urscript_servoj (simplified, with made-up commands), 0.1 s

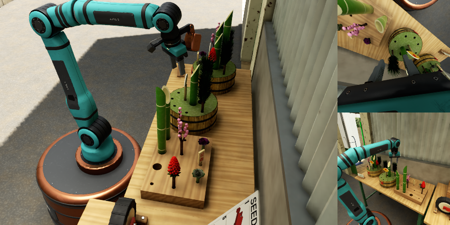R joints 19 -17 102 11 87 -55, 496 -103 372, 18 14 -97, -59 81 0, 51. Camera 525 -1152 971, -5 79 -62, 100 6 0
servoj([0.3263, -0.2930, 1.7851, 0.1901, 1.5170, -0.9528])
rq_move(137)

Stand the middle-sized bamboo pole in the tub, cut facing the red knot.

servoj([0.4577, -0.3066, 1.8248, 0.1738, 1.5499, -1.1665])
